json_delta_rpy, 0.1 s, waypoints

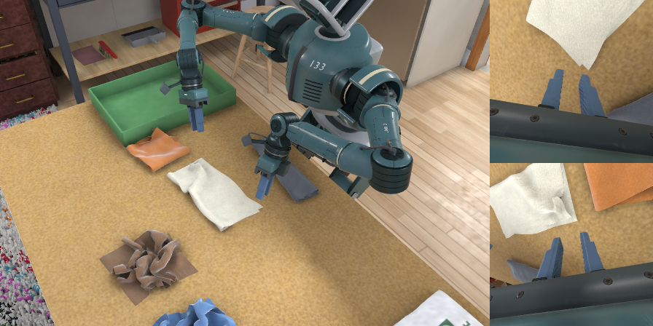R 425 -111 99, 13 43 -89, 12 -90 -42, 26. L 384 205 73, 35 10 -93, -81 -46 -36, 24. Base. Camera 871 916 999, -37 -62 -69, -86 51 1

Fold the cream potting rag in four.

{"right": {"position": {"x": -5.3, "y": -15.2, "z": 12.5}, "rotation": {"roll": -4.0, "pitch": 0.0, "yaw": -0.5}}, "left": {"position": {"x": 7.2, "y": 5.8, "z": 7.8}, "rotation": {"roll": -2.9, "pitch": 2.9, "yaw": 7.7}}, "base": {"forward": -0.5, "left": 0.3, "turn_left": 0.0}}
